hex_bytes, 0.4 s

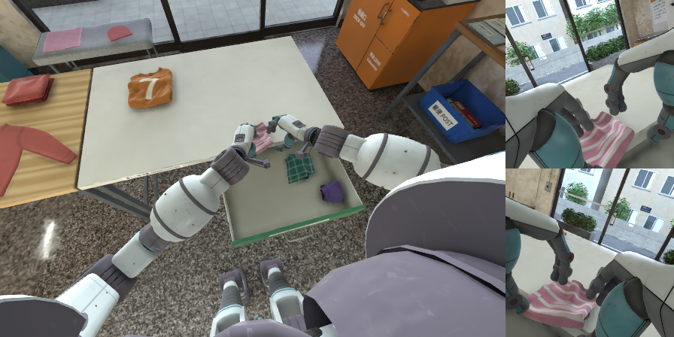R 92 656 454, -36 92 16, -41 -31 86, 58, tips 21 18 153, 30 97 154, 6 97 154. L 1 655 426, 23 92 31, 7 30 -95, 57, tips 21 -19 153, 30 -97 154, 6 -97 154. Base. Head -15 64. Camera 1512, 0 90 44, 100 0 0

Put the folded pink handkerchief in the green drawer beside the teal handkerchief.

8678668B27BA7FA80881D8008008008008008008008008007D78138B78A67FA7F3847800800800800800800800800800800800800800800
